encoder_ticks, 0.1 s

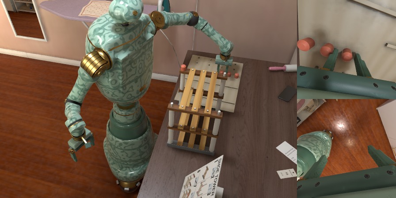R joints -24 11 56 133 141 164 74, 139 -479 120, 0 0 -100, 0 -100 0, 110. L joints 47 73 -72 66 108 -67 -59, 381 595 35, 0 0 -100, -93 -36 0, 44. Torso joints 353. Base. Camera 942 -946 1305, -45 56 -70, 80 60 -3
1774,2176,2681,3561,3650,3918,2889,110,2584,2875,1228,2804,3274,1281,1376,44,353,0,0,2048

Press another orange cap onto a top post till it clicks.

1774,2176,2681,3560,3650,3918,2889,110,2577,2865,1228,2790,3270,1291,1368,44,353,0,0,2048
